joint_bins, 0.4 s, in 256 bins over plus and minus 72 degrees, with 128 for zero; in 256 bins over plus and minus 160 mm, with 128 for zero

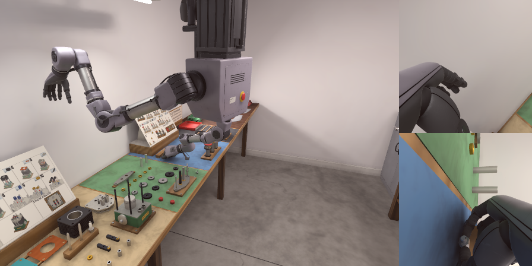R joints 10 1 64 61 -21 -125, 580 -219 825, 71 -28 -64, 45 88 12, 3, tips 15 32 108, 22 58 109, 5 43 69, -11 40 61, -27 38 56. L joints 56 27 95 28 -114 3, 593 424 1370, 0 0 -100, -100 0 0, 96, tips 15 12 123, 26 -105 124, 5 -106 125, -16 -106 122, -40 -102 103. Torso joints 789. Base. Camera -585 944 1618, 56 -75 -35, -80 -60 0

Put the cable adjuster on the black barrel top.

123 127 145 95 114 167 0 128 127 128 128 128 128 128 128 127 128 129 127 128 129 127 128 128 128 128 128 128 255 128 128 128 128 128 128 128 128 128 128 128 128 128 128 128 128 128 128 128
